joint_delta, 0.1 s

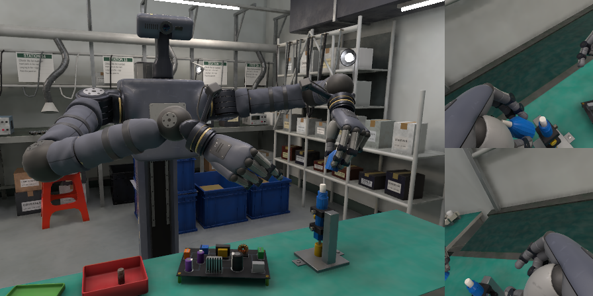R joints 68 23 -63 93 -128 47 -93, 622 84 220, 0 83 -56, 100 0 0, 16, tips 15 25 125, 15 69 125, 7 44 74, -10 40 66, -21 39 59. L joints 107 64 -101 97 97 -47 26, 603 266 225, 3 -31 -95, -97 21 -10, 21, tips 16 -28 125, 24 -64 125, 6 -64 125, -10 -43 56, -22 -42 51. Torso joints 584. Base. Camera 1148 -252 381, -90 39 -18, 40 92 0

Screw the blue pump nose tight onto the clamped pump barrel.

R501500500500501501500499t500500500i500499500m500499500r500500500l501500500 L513455487483489475457485t500488497i499507498m500505498r500500500l500500500 T499 B500500500
